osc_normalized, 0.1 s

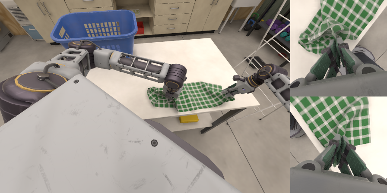R 723 -118 82, 0 31 -95, 100 -4 -2, 2. L 448 140 134, 25 2 -97, 9 -100 0, 3. Camera 83 43 693, 42 33 -85, 61 -79 0

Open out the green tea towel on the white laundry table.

[0.020, -0.003, -0.079, 0.001, 0.009, 0.002, 0.78, 0.000, 0.000, 0.000, 0.000, 0.000, 0.000, 0.90]
